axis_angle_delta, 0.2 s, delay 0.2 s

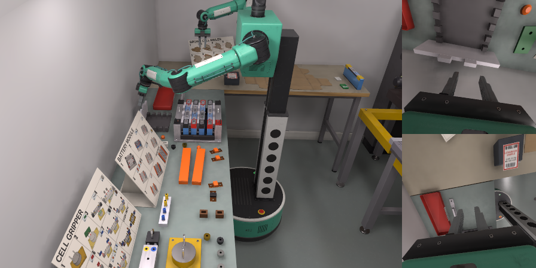R 358 -507 350, -1 0 -100, -100 0 1, 26. L 715 54 174, 31 0 -95, -1 100 0, 48. Base. Camera 301 1735 1056, 2 -84 -55, -100 -3 1

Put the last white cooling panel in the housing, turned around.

right position: 0.0 0.0 0.0
left position: -0.1 0.1 -4.1; rotation: -0.33 -0.85 -0.40 1.1
base: 0.0 0.0 0.0
